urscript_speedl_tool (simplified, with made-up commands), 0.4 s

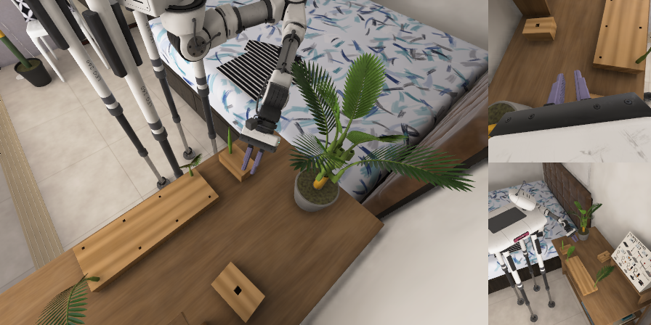R 25 594 345, -32 67 -67, -90 1 44, 19. Base. Camera 754, 1 85 52, 100 -2 0

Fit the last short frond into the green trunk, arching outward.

speedl(in_tool([-0.016, 0.099, 0.059, -0.55, 0.10, 0.49]), a=5)
rq_move(211)
set_base([0.000, 0.000, 0.000])
